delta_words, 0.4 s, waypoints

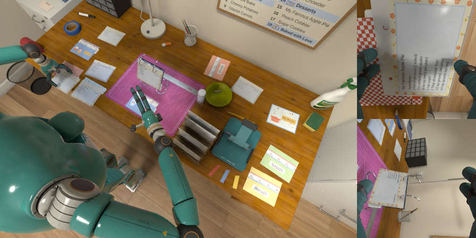R -178 664 329, -49 15 86, 3 -98 19, 119, tips 0 -69 146, 12 67 147, -12 67 147. L -738 918 614, 0 100 -1, -55 0 -84, 102, tips 0 60 146, 12 -59 147, -12 -59 147. Base. Camera 948, -1 94 35, 100 1 0

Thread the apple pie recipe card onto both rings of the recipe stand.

R right 0 tipaway 0 open 1t500500499i500499500m500500500 L up 10 open 1t500501500i500499500m500499500 B500500500
